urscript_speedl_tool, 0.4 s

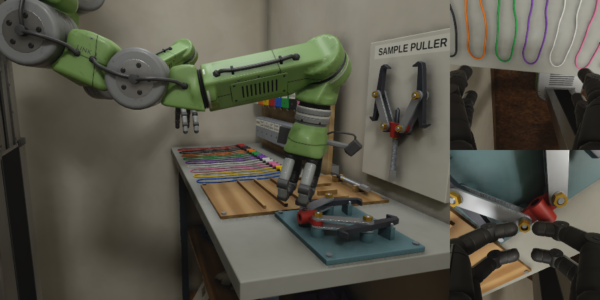R 130 212 612, -14 99 6, -40 0 -91, 15, tips 18 -15 130, 18 16 131, -18 15 130, -18 -15 131. L -137 140 1200, 0 100 0, 31 0 -95, 126, tips 18 74 147, 18 -74 147, -18 -74 147, -18 74 147. Base. Camera 259, 0 18 98, 100 1 0

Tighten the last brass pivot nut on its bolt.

speedl(in_tool([0.000, 0.002, 0.000, -0.02, 0.00, -0.12]), a=5) # right
rq_move(240) # right
set_thumb([0.000, 0.012, 0.000]) # right
set_index([0.000, -0.012, 0.000]) # right
set_middle([0.000, -0.011, 0.000]) # right
set_ring([0.000, 0.012, 0.002]) # right
speedl(in_tool([0.000, 0.000, 0.000, 0.00, 0.00, 0.00]), a=5) # left
rq_move(0) # left
set_thumb([0.000, 0.000, 0.000]) # left
set_index([0.000, 0.000, 0.000]) # left
set_middle([0.000, 0.000, 0.000]) # left
set_ring([0.000, 0.000, 0.000]) # left
set_base([0.000, 0.000, 0.000])
